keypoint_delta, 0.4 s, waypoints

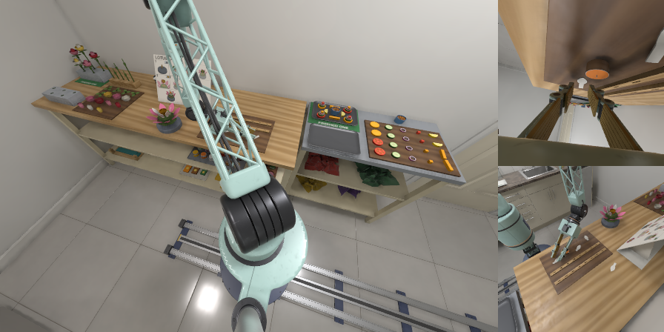R 11 702 743, 85 52 4, -5 1 100, 39. Base. Camera 745, 0 81 58, 100 0 0

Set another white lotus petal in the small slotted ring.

R502510501499500498501500498 B500500500
